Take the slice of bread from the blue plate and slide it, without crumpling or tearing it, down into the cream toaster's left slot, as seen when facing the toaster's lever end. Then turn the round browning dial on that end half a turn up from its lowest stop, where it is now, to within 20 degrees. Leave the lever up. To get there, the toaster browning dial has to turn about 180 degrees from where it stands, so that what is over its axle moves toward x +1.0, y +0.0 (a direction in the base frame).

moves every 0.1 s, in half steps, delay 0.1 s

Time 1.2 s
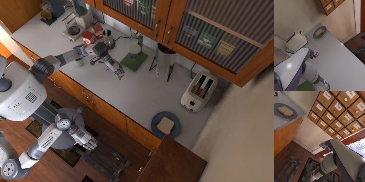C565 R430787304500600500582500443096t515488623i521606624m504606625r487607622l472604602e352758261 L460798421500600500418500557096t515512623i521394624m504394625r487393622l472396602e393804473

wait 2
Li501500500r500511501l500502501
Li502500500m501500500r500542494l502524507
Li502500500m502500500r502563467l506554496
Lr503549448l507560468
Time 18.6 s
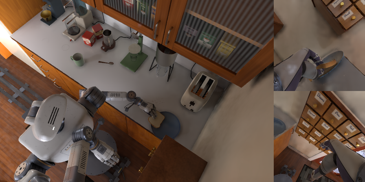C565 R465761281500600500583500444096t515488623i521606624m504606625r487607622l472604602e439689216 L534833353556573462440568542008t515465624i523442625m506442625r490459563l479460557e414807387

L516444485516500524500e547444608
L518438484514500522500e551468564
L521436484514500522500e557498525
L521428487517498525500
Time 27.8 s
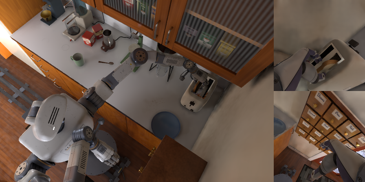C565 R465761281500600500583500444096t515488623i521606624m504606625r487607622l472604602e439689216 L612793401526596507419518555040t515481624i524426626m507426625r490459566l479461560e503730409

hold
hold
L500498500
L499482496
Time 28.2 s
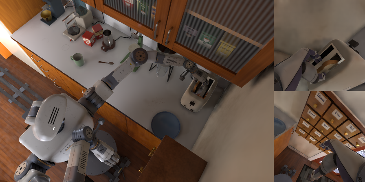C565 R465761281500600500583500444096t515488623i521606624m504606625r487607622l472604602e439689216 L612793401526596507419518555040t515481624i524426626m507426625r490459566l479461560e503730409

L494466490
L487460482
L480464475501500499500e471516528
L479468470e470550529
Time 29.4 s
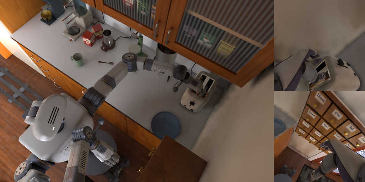C565 R465761281500600500583500444096t515488623i521606624m504606625r487607622l472604602e439689216 L595782375532594514419520555040t515481624i524426626m506426625r490459566l479461560e489757418

L448502407505500493500
L460502431504500496500
L473500454503500497500e503492500
L488500481e501490501
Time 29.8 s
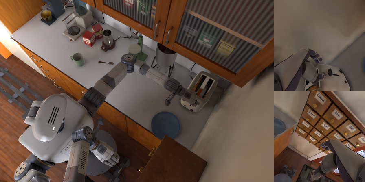C565 R465761281500600500583500444096t515488623i521606624m504606625r487607622l472604602e439689216 L587782359536592517420521556040t515481624i524426626m506426625r490459566l479461560e489757418

L496502496
hold
hold
hold
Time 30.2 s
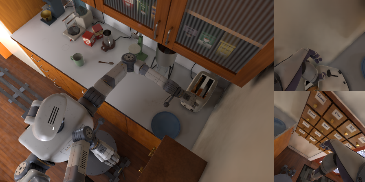C565 R465761281500600500583500444096t515488623i521606624m504606625r487607622l472604602e439689216 L586783359536592517420521556040t515481624i524426626m506426625r490459566l479461560e489757418

Lt500503501i499495501m499504498
Lt500513502i497485502m499517488
Lt500523500i495479500m499529468
Lt501525498i495476497m500524459
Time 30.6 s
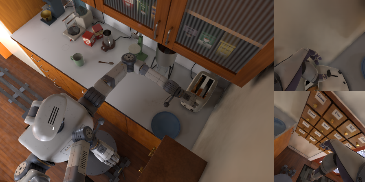C565 R465761281500600500583500444096t515488623i521606624m504606625r487607622l472604602e439689216 L586783359536592517420521556051t515494626i521411627m505446609r490459566l479461560e489757418

Lt500519497i494484497m501511466
Lm501503486
Li498498499m501501494
Lm500500497
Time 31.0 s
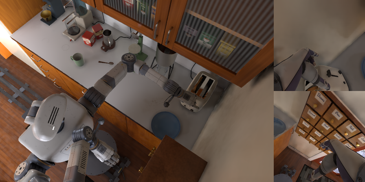C565 R465761281500600500583500444096t515488623i521606624m504606625r487607622l472604602e439689216 L586782359536592517420521556070t515512623i515396624m506457577r490459566l479461560e489757418

Lm500499497
hold
hold
hold
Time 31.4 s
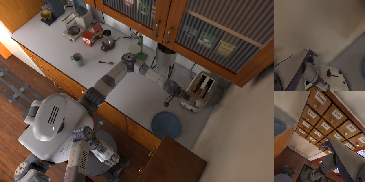C565 R465761281500600500583500444096t515488623i521606624m504606625r487607622l472604602e439689216 L586783359536592517420521556071t515512623i515396624m506456574r490459566l479461560e489757418

hold
hold
hold
hold
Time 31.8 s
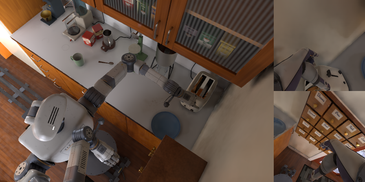C565 R465761281500600500583500444096t515488623i521606624m504606625r487607622l472604602e439689216 L586783359536592517420521556071t515512623i515396624m506456574r490459566l479461560e489757418

hold
hold
hold
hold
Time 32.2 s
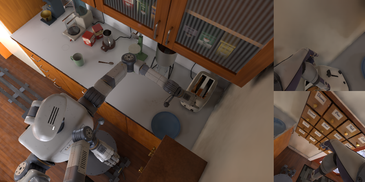C565 R465761281500600500583500444096t515488623i521606624m504606625r487607622l472604602e439689216 L586783359536592517420521556071t515512623i515396624m506456574r490459566l479461560e489757418

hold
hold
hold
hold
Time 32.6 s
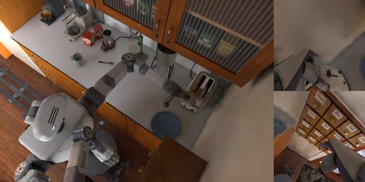C565 R465761281500600500583500444096t515488623i521606624m504606625r487607622l472604602e439689216 L586783359536592517420521556071t515512623i515396624m506456574r490459566l479461560e489757418

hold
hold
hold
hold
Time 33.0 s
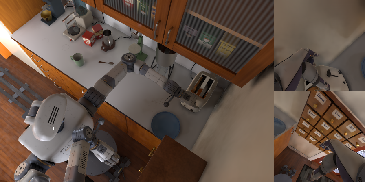C565 R465761281500600500583500444096t515488623i521606624m504606625r487607622l472604602e439689216 L586782359536592517420521556071t515512623i515396624m506456574r490459566l479461560e489757418

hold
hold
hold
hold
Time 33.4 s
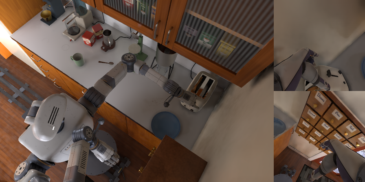C565 R465761281500600500583500444096t515488623i521606624m504606625r487607622l472604602e439689216 L586783359536592517420521556071t515512623i515396624m506456574r490459566l479461560e489757418

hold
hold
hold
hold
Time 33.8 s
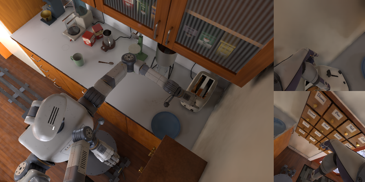C565 R465761281500600500583500444096t515488623i521606624m504606625r487607622l472604602e439689216 L586783359536592517420521556071t515512623i515396624m506456574r490459566l479461560e489757418

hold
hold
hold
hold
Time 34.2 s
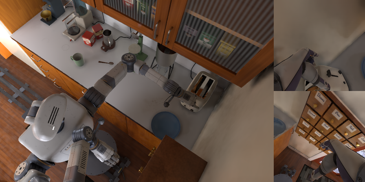C565 R465761281500600500583500444096t515488623i521606624m504606625r487607622l472604602e439689216 L586783359536592517420521556071t515512623i515396624m506456574r490459566l479461560e489757418

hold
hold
Le500518494
Le501542486
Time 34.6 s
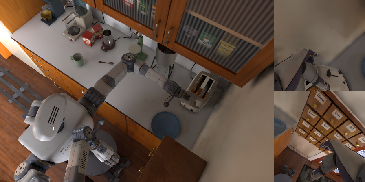C565 R465761281500600500583500444096t515488623i521606624m504606625r487607622l472604602e439689216 L586782359536592517420521556071t515512623i515396624m506456574r490459566l479461560e489758417

Le501560477
Le503564470
Le505564466
Le505564461
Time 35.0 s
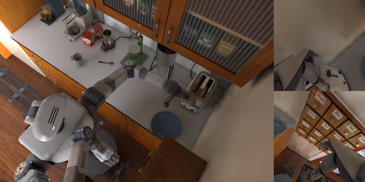C565 R465761281500600500583500444096t515488623i521606624m504606625r487607622l472604602e439689216 L586782359536592517420521556071t515512623i515396624m506456574r490459566l479461560e489771412

Le507562457
hold
Le502514487
hold
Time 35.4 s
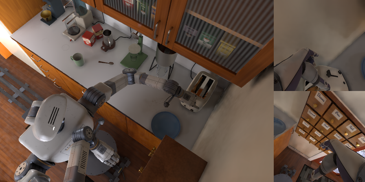C565 R465761281500600500583500444096t515488623i521606624m504606625r487607622l472604602e439689216 L586783359536592517420521556071t515512623i515396624m506456574r490459566l479461560e490780406

L500500500
hold
hold
hold
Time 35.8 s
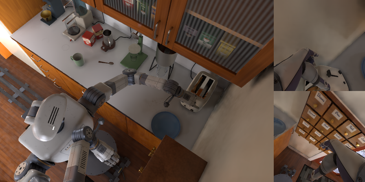C565 R465761281500600500583500444096t515488623i521606624m504606625r487607622l472604602e439689216 L586782359536592517420521556071t515512623i515396624m506456574r490459566l479461560e490780405

hold
L503520495504498496500t500486502i500509501
L508542491508496491500t500483502i500512501
L512570487515494484500i500510500
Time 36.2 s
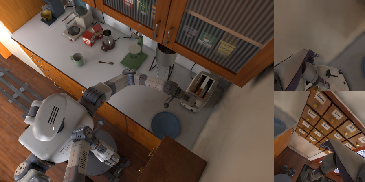C565 R465761281500600500583500444096t515488623i521606624m504606625r487607622l472604602e439689216 L587787358538590520419522555055t515501625i515405627m506456574r490459566l479461560e489782405

L517590483518492478500t500491499i500505498
L518604478521490476500t500491499i500508499
L521610479523490475500t500489500i500512500
L521610479523492472500t500488500i500513500
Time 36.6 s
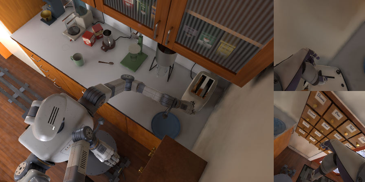C565 R465761281500600500583500444096t515488623i521606624m504606625r487607622l472604602e439689216 L591808355550579536420527553037t515488624i515417625m506456574r490459566l479461560e483795397

L521606481522492473500t500490500i500512500
L523598493517492477500t500491500i500505500
L526586509511494479500t500499500i500505500
L529570527504498483500t500498500i500504500
